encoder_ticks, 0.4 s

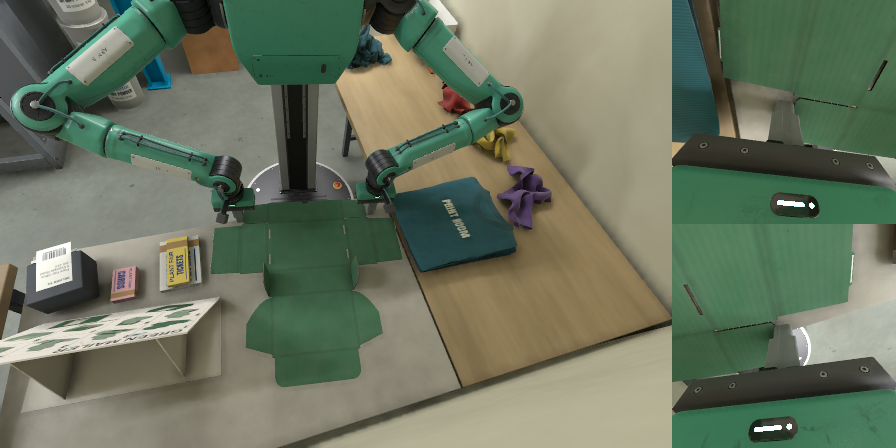R joints 69 49 -106 121 61 -72 80, 412 -200 12, -1 -1 -100, -2 -100 1, 0. L joints 55 50 -88 120 57 -80 73, 417 205 12, 0 1 -100, -1 -100 -1, 0. Torso joints 675. Base. Camera 957 -42 863, -50 13 -85, 13 99 8
2831,2600,845,3421,2738,1232,2958,0,2669,2618,1041,3418,2691,1133,2873,0,675,0,0,2048

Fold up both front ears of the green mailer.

2829,2588,848,3417,2739,1230,2964,0,2667,2605,1042,3413,2689,1131,2880,0,674,0,0,2048
